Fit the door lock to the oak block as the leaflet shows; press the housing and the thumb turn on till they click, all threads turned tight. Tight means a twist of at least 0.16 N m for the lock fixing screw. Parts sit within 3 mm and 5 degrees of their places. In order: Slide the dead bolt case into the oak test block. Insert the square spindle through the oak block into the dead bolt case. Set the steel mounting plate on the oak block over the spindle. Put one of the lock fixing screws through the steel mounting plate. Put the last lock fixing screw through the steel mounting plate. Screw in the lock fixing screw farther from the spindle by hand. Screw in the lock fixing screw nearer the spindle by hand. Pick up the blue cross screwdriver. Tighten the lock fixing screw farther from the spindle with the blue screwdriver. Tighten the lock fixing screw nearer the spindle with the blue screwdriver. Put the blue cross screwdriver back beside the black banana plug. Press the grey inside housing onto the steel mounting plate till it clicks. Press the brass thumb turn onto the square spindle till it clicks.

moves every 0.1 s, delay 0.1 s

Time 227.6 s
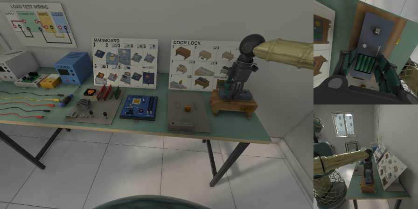C542 R598606391500600500490500400057e664539291

hold
R499510500
R499508500
R499504500
R499501500
R499499500
R499497500
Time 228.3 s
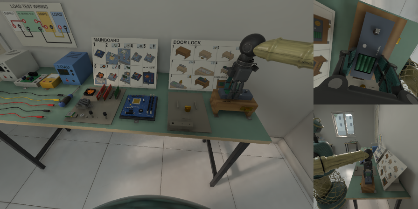C542 R598606391500600500490500400057e664539291

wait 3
R499498500
R499499500
hold
hold
R499499500499500500512
hold
hold
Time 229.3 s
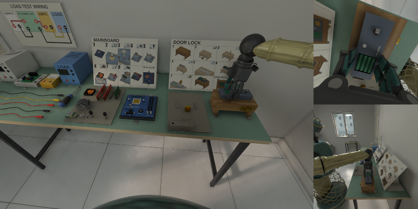C542 R598606391500600500490500400059e664539291

hold
hold
hold
hold
R500497500
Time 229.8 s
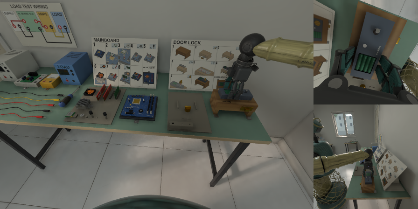C542 R598606391500600499490499400069e664539291

R500491500
R499484499500498500500
R497477499501492499500
R495474499501485497500
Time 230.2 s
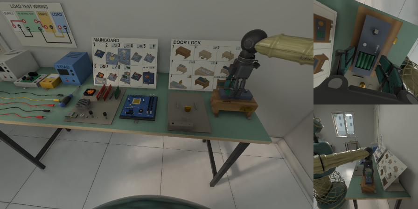C542 R598601390500600499493499400069e663537291

R492477499501476495500
R488482499501467493460e493492506
R484487497502462492500e494495506
R480492497503460493500e496497504
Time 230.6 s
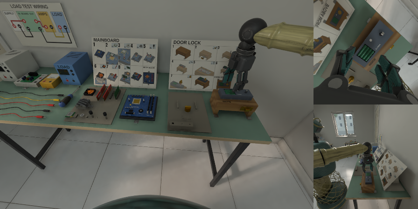C542 R594592390508600503533500406058e661533291

R478496497505459493500e498498502
R476498497506458494500e501500499
R475500496507458495500e504504497
R474502496507457496500
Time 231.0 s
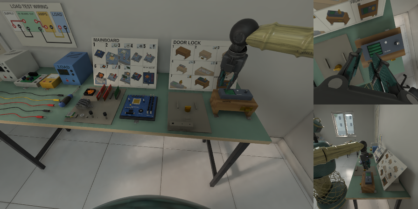C542 R584591389512598517582500442029e660532293

R473504496508457498500
R472506496509456499500
R473508496509457501500
R473510496508457502500e512522492
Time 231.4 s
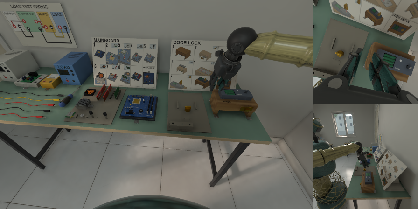C542 R573593387499594533600499503029e663536290

R473512496508457504500e512527493
R474513496507458505500e512528494
R476514495507458506500
R477516496506458507500
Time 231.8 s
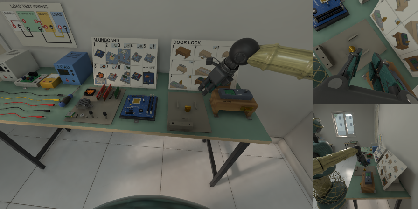C542 R561598385473590534578500562029e667545288

R479519497504460508500
R482520497503462508500
R487518497502468507500e499530510
R492514498501475506500
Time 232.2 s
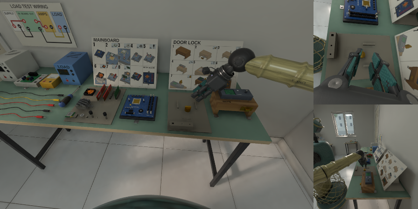C542 R553606384449585517531500595029e669556290

R496509499501486504500
R498504500501494502500
R499501499500498501500
hold
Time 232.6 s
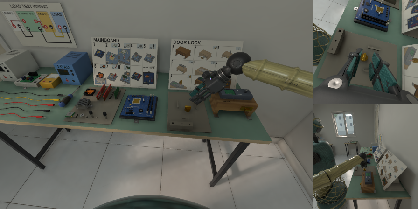C542 R552609383443582508513500599029e668563293

hold
hold
hold
R498502500
R497505501500499500500
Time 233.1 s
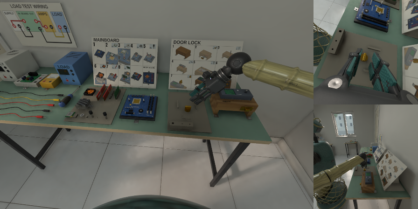C542 R552609383443582507513500599029e668564293

R493511501500497500500
R489518502500496499500
R488519501500497499500
R489516501500498500500
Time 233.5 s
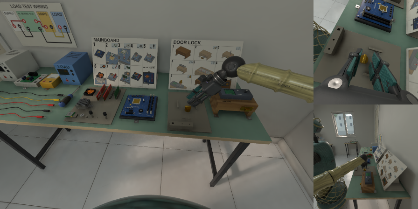C542 R548615384443582505509500600029e666565296

R491513500
R492510500
R494506500
R497503500
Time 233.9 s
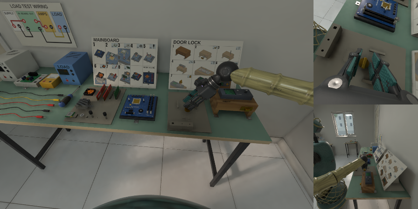C542 R545620384443582504508500600029e664567299

hold
hold
R500499500500500500470
hold
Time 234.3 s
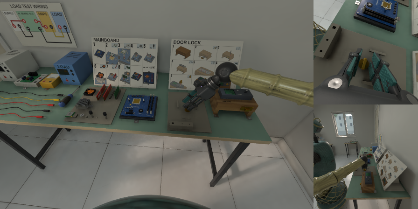C542 R544621384443582504508500600029e664568299

hold
hold
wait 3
R499498500
R500494500
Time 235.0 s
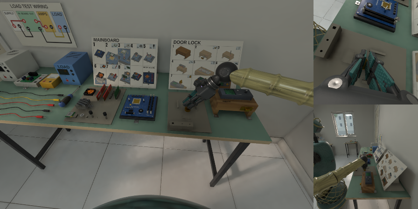C542 R545620384443582504508500600009e664568299

R501489500500502500500
R505480499500507500500
R511473499500512500500
R521467498500519500500
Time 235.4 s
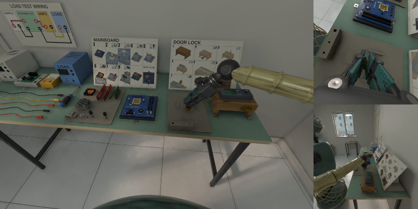C542 R546616384443582507512500599009e665565297

R530465498500524500500
R538465497500527500500e519485462
R544467496500529499500
R549470496500529499500
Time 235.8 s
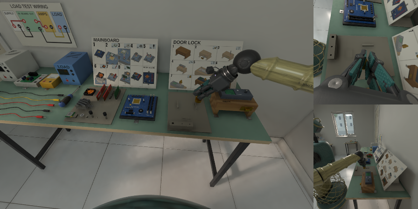C542 R558601383448582525544500590009e672558284

R551472496500530500500
R553475496500531500500
R553478495499531499500e511497466
R553482496499531499500
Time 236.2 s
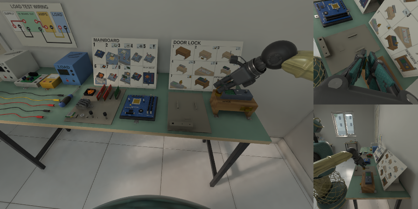C542 R580590381464581545579500562009e679553266

R551488496500531499500
R547495496500532499500
R541501496499531499500
R530505498499525499500
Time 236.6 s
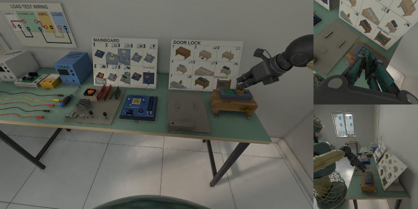C542 R602584379488582556598501520009e683553254

R519507499500519499500
R509506499500511499500
R503503499
R500501500499501499500
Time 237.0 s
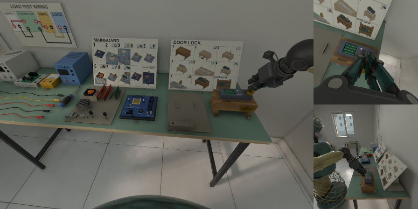C542 R612586378505582557600501491009e683553252

hold
hold
hold
hold
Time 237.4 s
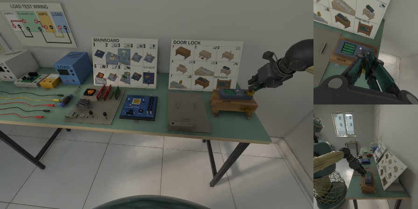C542 R612587378506582557599500490009e683553253

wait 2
R500500502
R501500506
R504500514e498502509
R506500521501500500500
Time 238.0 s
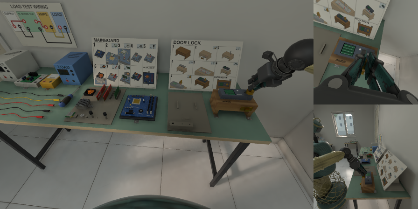C542 R613587380506582557599500490009e683553253

R508502522
R507503519
R503504512
R501506505
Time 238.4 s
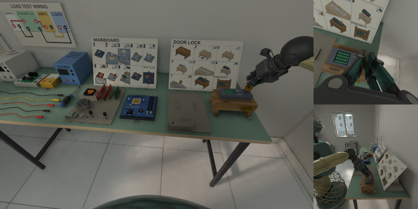C542 R616588389506582557599500490009e681553258

R500508501
R500508500
R499506500
hold
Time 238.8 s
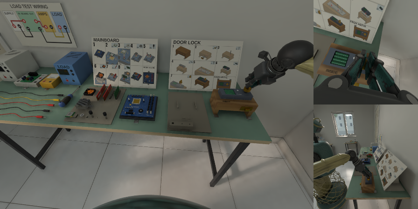C542 R616591390506582557599500490009e681553259

R499500499
hold
hold
R500501500
R500503500
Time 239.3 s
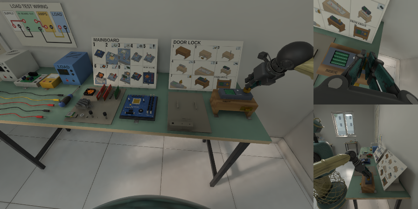C542 R616592390506582557599500490009e681554259

R499506500
R499507500
R499507500
R499508500
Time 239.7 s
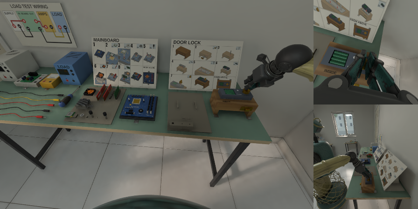C542 R616594390506582558599500490009e682554259

R499510500
R500510500499500501500
R499510500
hold
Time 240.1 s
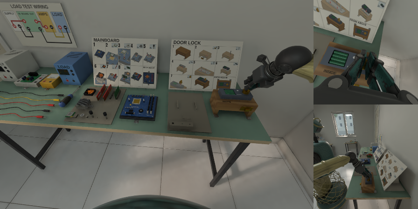C542 R616594390506581558599500490009e682555259

hold
R499509500
R499507500
R499504500
R499500500
R499499500
R499498500
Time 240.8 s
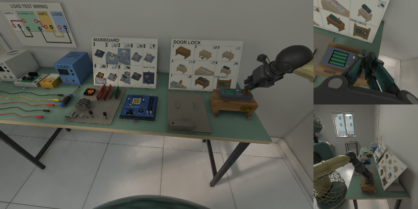C542 R616594390506581558599500490009e682554258

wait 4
R499499500
hold
hold
R499500500499500500523
hold
hold
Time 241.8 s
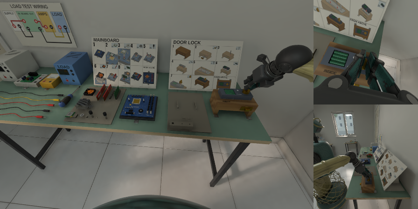C542 R616594390506582558599500490019e682554259

hold
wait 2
R499499499
R499497497
R499491493
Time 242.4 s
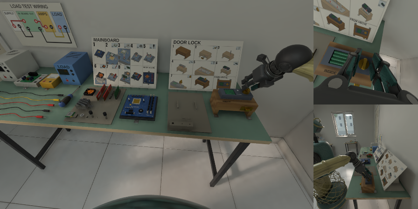C542 R616594390506582557599500490032e682554259

R499484489
R498476484
R497470479
R496467477
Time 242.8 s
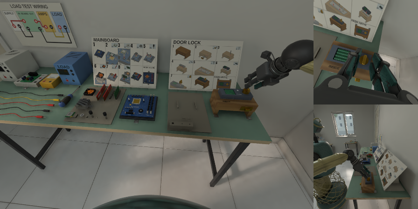C542 R616588385506582557599500490032e682553255

R498468478e502497488
R498474482e502499491
R498481487
R499489493
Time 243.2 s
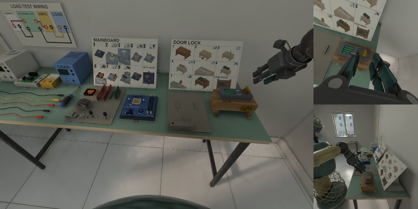C542 R615575376505582558599500490032e683552250

R499495497
R499498499
hold
hold
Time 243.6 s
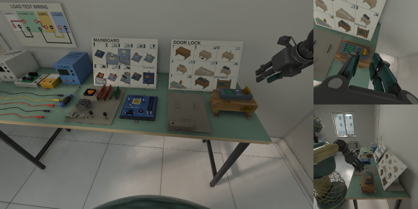C542 R614572374505582557599500490032e683551249

hold
hold
hold
hold
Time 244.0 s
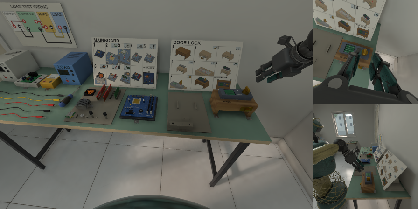C542 R614572374505582557599500490032e683551249

hold
hold
hold
